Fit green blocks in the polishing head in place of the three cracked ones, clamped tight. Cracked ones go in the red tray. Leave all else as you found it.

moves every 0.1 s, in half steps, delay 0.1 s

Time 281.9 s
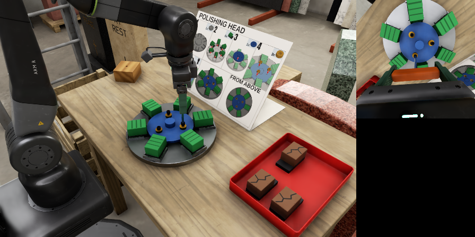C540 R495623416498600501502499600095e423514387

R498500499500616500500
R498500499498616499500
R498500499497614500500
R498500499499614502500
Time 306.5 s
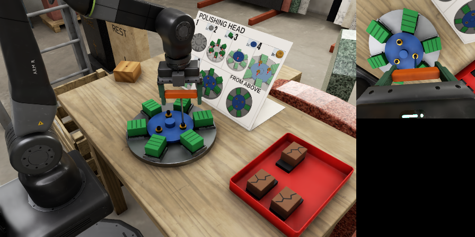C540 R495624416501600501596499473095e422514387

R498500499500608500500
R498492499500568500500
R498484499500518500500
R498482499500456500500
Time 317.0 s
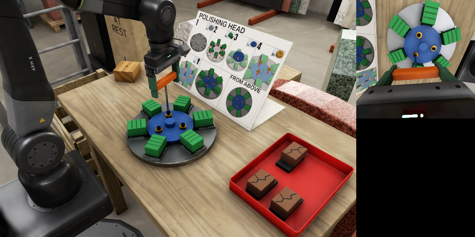C540 R483621431500600499427499432095e417514389

R498506499500614500500
R497502500500616500500
R497500500500614500500
R497500500500614500500
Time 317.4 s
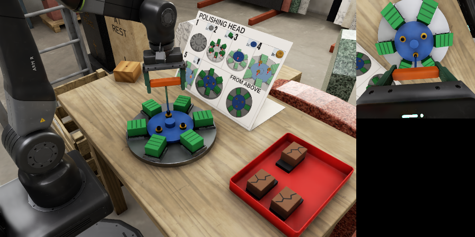C540 R483622431499600498400499500095e418514389

R497500500502614501500
R497500500502614501500
R499500502502616501500
R499500502502616501500
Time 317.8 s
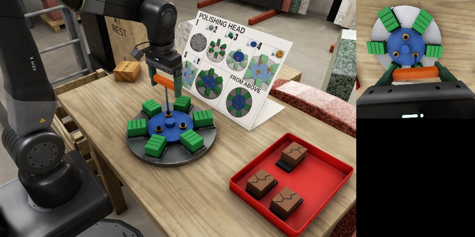C540 R483622431499600499435500576095e418514389

R499500502502614501500
R499500502501614498500
R500500500501614498500
R500500500503614500500
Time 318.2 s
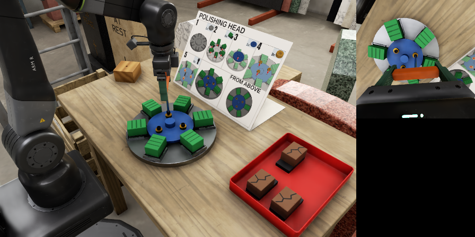C540 R483622431499600500516500599095e417514389

R500500500503614500500
R500500500501614498500
R502500501500614500500
R502500501500614500500
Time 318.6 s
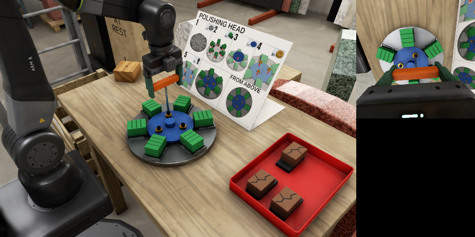C540 R483622431500600502590499543095e417514388

R500500500501614498500
R500500500501614498500
R501500498501604498500
R500500500500552500500
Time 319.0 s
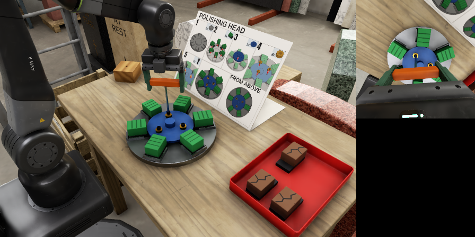C540 R483622431501600501595499470095e417513388

R500500500500498500500
R500500500500484500500
R498500499501492498500
hold
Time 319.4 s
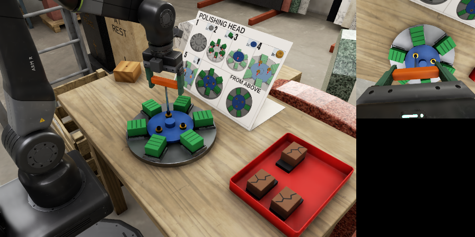C540 R483622431501600501589500454095e417513388

hold
R500492500
R500484500500492500500
R500482500500452500500
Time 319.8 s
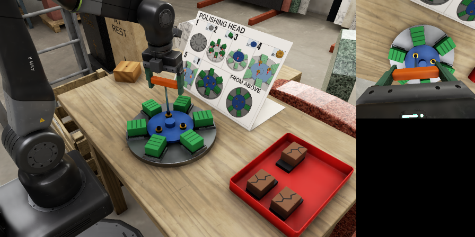C540 R483621431501600501590499456095e416513388

R498486499500410500500
R498492499500392500500
R498498499500390500500
R498500499500390500500
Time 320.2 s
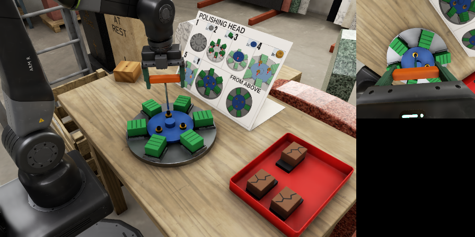C540 R483619431501600502598499519095e416513387

R498498499500388500500
R498498499500388500500
R498500499500388500500
R498500499500388500500
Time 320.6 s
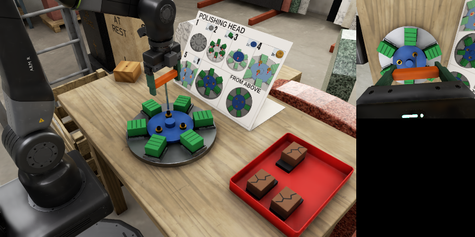C540 R483619431499600502551499586095e416513387

R498498499500388500500
R498498499500388500500
R500498500500388500500
R501498498500388500500
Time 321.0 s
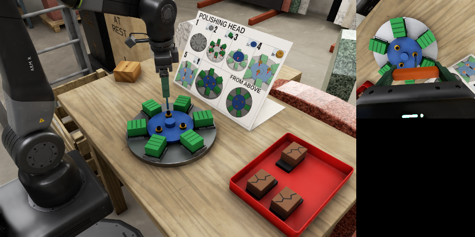C540 R483619431498600500470499595095e417513388

R500498497500388500500
R498500499500388500500
R498500499500388500500
R498498499500388500500
